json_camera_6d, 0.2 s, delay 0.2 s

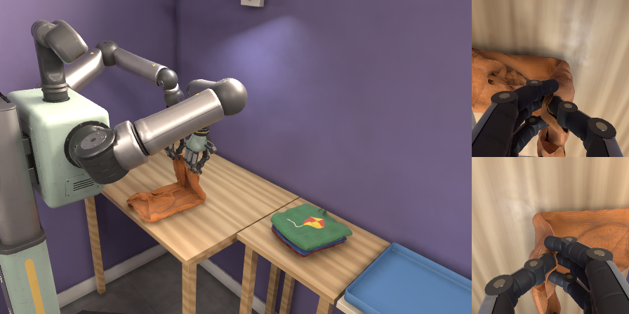R -147 42 1365, -14 88 46, -72 23 -65, 0, tips 0 -4 142, 23 3 144, 0 13 147, -23 2 144. L -244 -9 1459, -4 93 36, 72 -22 66, 0, tips 0 6 144, 23 0 144, 0 -12 148, -23 -1 144. Base. Camera 788, 6 -90 -43
{"right": {"position": [-0.147, 0.042, 1.365], "rotation": [0.681, 0.421, -0.599, -0.719, 0.234, -0.654], "gripper": 0.000, "thumb": [0.000, -0.004, 0.142], "index": [0.023, 0.003, 0.144], "middle": [0.000, 0.013, 0.147], "ring": [-0.023, 0.002, 0.144]}, "left": {"position": [-0.244, -0.009, 1.459], "rotation": [-0.694, -0.280, 0.663, 0.719, -0.222, 0.658], "gripper": 0.000, "thumb": [0.000, 0.006, 0.144], "index": [0.023, 0.000, 0.144], "middle": [0.000, -0.012, 0.148], "ring": [-0.023, -0.001, 0.144]}, "base": [0.000, 0.000, 0.000]}

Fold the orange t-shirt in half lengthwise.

{"right": {"position": [-0.170, 0.053, 1.347], "rotation": [0.680, 0.424, -0.598, -0.718, 0.219, -0.661], "gripper": 0.000, "thumb": [0.000, 0.003, 0.139], "index": [0.023, 0.003, 0.144], "middle": [0.000, 0.004, 0.144], "ring": [-0.023, 0.002, 0.144]}, "left": {"position": [-0.267, 0.002, 1.440], "rotation": [-0.688, -0.278, 0.670, 0.724, -0.211, 0.657], "gripper": 0.000, "thumb": [0.000, -0.004, 0.139], "index": [0.023, 0.000, 0.144], "middle": [0.000, 0.000, 0.144], "ring": [-0.023, 0.000, 0.144]}, "base": [0.000, 0.000, 0.000]}
